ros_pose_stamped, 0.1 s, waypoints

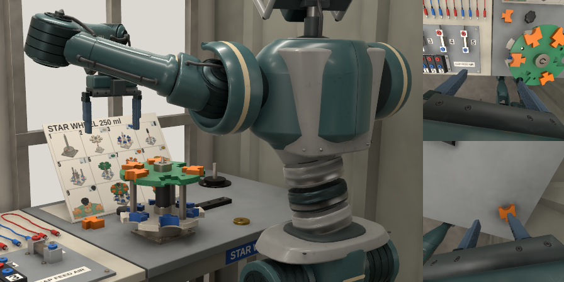R 483 -345 100, 0 0 -100, 68 -73 0, 59. L 378 300 311, 0 0 -100, 1 -100 0, 110. Base. Camera -879 831 527, 83 -53 -18, -54 -84 1
right_pose: {position: {x: 0.4827, y: -0.3448, z: 0.1003}, orientation: {x: -0.930, y: -0.368, z: 0.001, w: 0.001}}
right_gripper: {position: 0.0587}
left_pose: {position: {x: 0.3782, y: 0.3001, z: 0.3109}, orientation: {x: -1.000, y: -0.005, z: 0.002, w: 0.002}}
left_gripper: {position: 0.1100}
base: {forward: 0.0000, left: 0.0000, turn_left: 0.000}

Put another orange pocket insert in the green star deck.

right_pose: {position: {x: 0.4942, y: -0.3902, z: 0.0667}, orientation: {x: -0.929, y: -0.369, z: -0.001, w: -0.002}}
left_pose: {position: {x: 0.3789, y: 0.2995, z: 0.3114}, orientation: {x: -1.000, y: 0.000, z: 0.000, w: 0.000}}
base: {forward: 0.0002, left: -0.0002, turn_left: -0.001}
